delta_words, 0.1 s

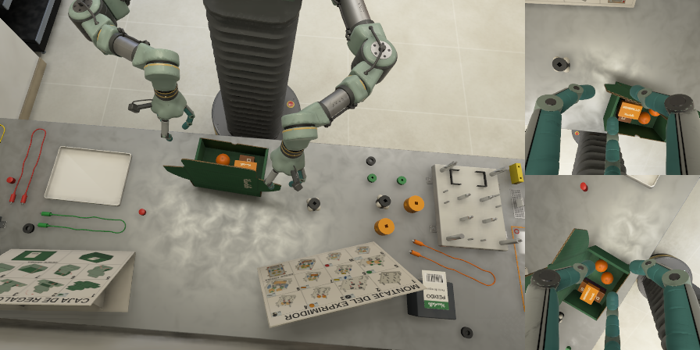R -248 884 425, -11 97 -20, 16 22 96, 53, tips 0 -35 147, 30 17 147, -30 17 147. L 73 908 275, -12 97 -23, -74 -24 -63, 53, tips 0 35 147, 30 -17 147, -30 -17 147. Base. Camera 1149, 2 95 30, 100 -2 0

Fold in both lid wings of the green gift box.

R left 3 down 4 near 7 ccw 11 tipleft 2 open 1t500500500i500500500m500500500 L right 0 open 1t500500500i500500500m500500500 B500500500
